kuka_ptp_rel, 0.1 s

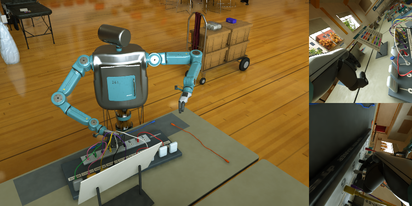R joints 50 41 -92 95 -20 -3 5, 462 -57 60, 79 26 -56, -31 95 1, 0, tips 17 35 106, 18 57 108, 7 45 63. L joints 24 92 -31 120 75 -21 12, 470 351 295, 34 -16 -93, -84 39 -38, 9, tips 18 -30 106, 18 -65 108, 6 -43 74. Torso joints 387. Base. Camera 1822 -25 1244, -84 13 -53, 15 99 0

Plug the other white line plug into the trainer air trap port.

R: PTP_REL {A1 -0.36, A2 -0.09, A3 0.31, A4 -0.28, A5 -0.16, A6 0.22, A7 -0.11}
R: GRIP(0.1)
L: PTP_REL {A1 0.02, A2 -0.05, A3 0.03, A4 -0.01, A5 -0.03, A6 -0.07, A7 0.01}
